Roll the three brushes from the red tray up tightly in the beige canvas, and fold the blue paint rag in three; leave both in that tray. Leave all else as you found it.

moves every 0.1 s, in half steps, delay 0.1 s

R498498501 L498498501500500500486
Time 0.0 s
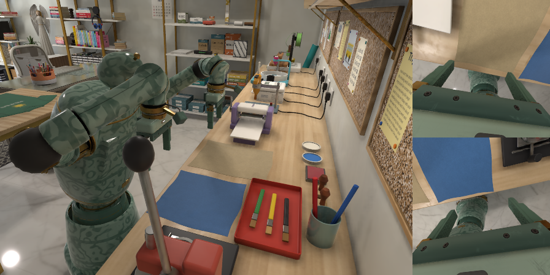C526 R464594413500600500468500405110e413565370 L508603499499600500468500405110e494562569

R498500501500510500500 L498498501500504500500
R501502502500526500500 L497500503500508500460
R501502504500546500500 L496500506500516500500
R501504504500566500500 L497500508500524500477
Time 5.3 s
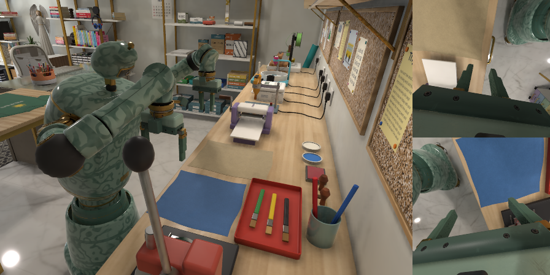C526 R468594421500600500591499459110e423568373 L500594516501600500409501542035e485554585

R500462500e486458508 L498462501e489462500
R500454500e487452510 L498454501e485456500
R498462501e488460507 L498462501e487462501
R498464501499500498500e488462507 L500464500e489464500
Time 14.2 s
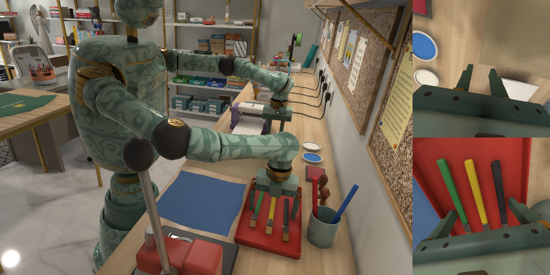C526 R549633405500600499595500468110e480566387 L570616496500600500405500531035e524554552

R498494501500500500460
R498498501500500500460
R500498500499500498464
hold
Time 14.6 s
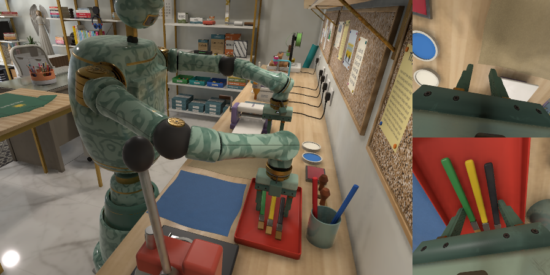C526 R549633405500600499595500468068e480566387 L570616496500600500405500531035e524554552

hold
hold
hold
R498480501500500500507
R497460503
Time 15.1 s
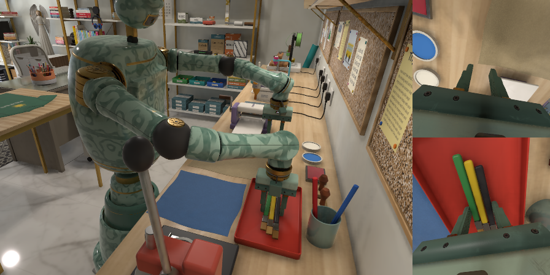C526 R549632405501600499595499468044e480566387 L570616496500600500405500531035e524554552

R495440521
R492436546
R487456582500502500500
R481484611
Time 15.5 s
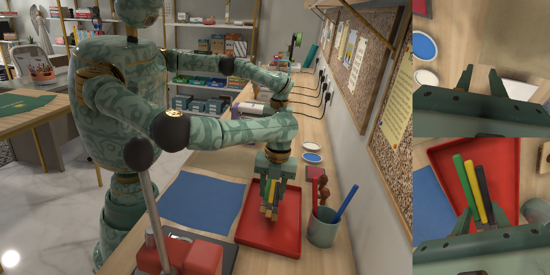C526 R548621411501600499595499468044e480560386 L570616495500600500405500531035e524554552

R479500626503500501500
R477502629503500501500
R477502629
R477502629
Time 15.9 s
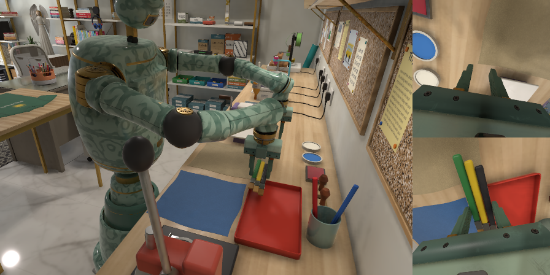C526 R544620438500600499594499467044e485561393 L570617496500600500405500531035e524554552

R479502626
R478504625502502499500
R477516623
R479530611
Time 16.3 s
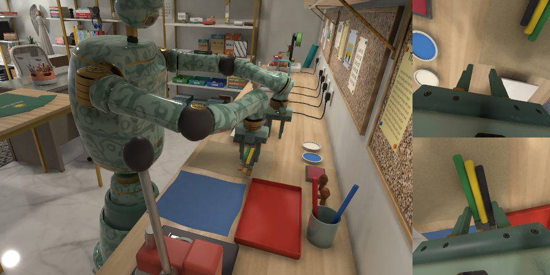C526 R539622464500600499594499466044e492563407 L570616496500600500405500531035e524554552

R485546581
R488552547
R493540520
R498524505
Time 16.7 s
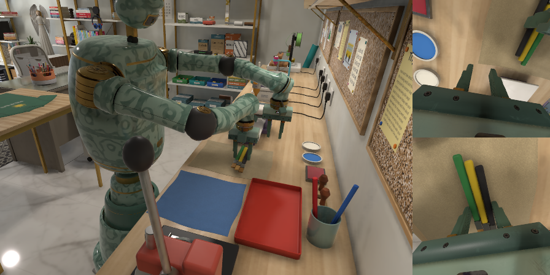C526 R536631479500600499594500466044e495570420 L570617496500600500405500531035e524554552

hold
R500502500
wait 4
R499500498
hold
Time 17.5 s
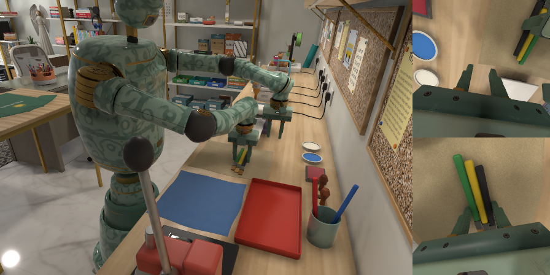C526 R536633480500600500594500466044e494572421 L570616496500600500405500531035e524554552

hold
hold
R497500499500500500511
hold
hold
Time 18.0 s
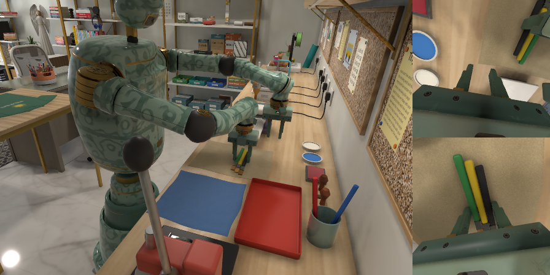C526 R536634479500600499594500466055e494572421 L570616496500600500405500531035e524554552

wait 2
R501496502
R498486494500500500497
R492472484
R485466463500500500486
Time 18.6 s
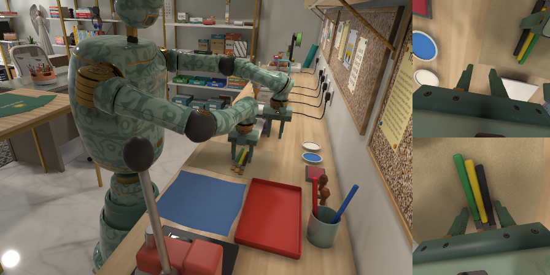C526 R536633479500600500594500466052e494571420 L570616496500600500405500531035e524554552

R476468439
R471478419500500500483
R467490410
R466506412501500502488
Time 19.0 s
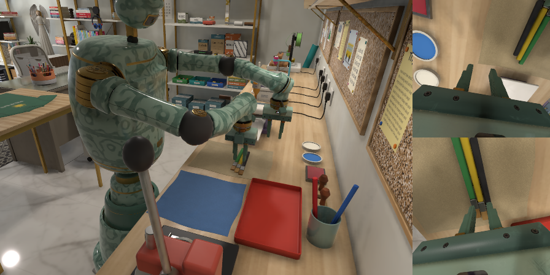C526 R531626467501600500594499466021e491568407 L570616496500600500405500531035e524554552

R469518422
R479526446498500501500
R491532482
R503528512
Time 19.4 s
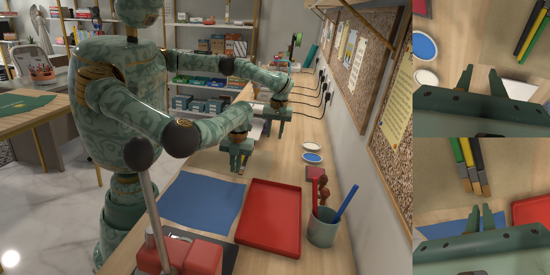C526 R526629451501600500594499466008e483569393 L570616495500600500405500531035e524554552

R510512531
R511500532
R508498527
R505500517
